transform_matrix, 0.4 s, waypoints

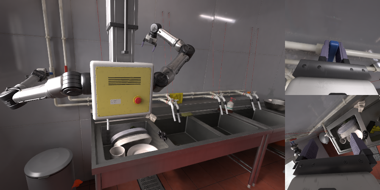R 474 -334 1002, 49 17 -85, -34 -87 -36, 94. L 698 525 747, 100 0 0, 0 0 100, 22. Base. Camera -720 147 900, 91 -34 -25, -34 -94 4
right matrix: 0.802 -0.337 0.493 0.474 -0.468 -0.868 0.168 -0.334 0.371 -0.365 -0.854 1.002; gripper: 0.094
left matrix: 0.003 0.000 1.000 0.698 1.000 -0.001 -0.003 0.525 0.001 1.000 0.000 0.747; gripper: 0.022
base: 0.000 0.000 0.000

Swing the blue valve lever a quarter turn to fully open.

left matrix: 0.003 -0.003 1.000 0.698 0.993 -0.114 -0.003 0.525 0.114 0.993 0.002 0.751; gripper: 0.000
